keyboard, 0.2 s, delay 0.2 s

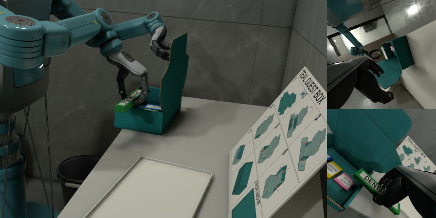R -65 339 1008, -1 100 0, 96 1 -29, 24, tips 15 27 124, 21 65 125, 4 65 125. L 56 279 1352, 74 37 -56, 60 0 80, 58, tips 15 -10 124, 21 -83 125, 4 -83 125. Camera 456, 2 34 94, 100 -7 0

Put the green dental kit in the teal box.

R> d14 f2 w44 x15
